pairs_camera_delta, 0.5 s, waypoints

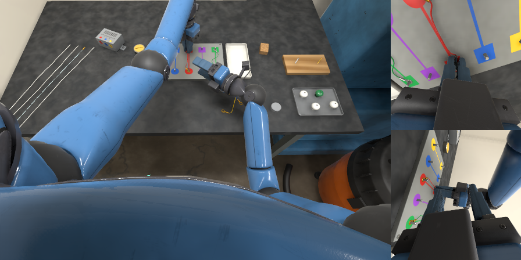R 16 -225 673, -72 -55 42, -32 -28 -91, 50. L -32 -357 829, 2 38 92, -82 -52 23, 8. Camera 642, 0 -40 -92

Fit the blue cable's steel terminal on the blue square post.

R: position x=+0 y=+0 z=+0 | L: position x=+0 y=-12 z=-27 rotation rx=+0.4 ry=+0.0 rz=+0.0 grip=+27
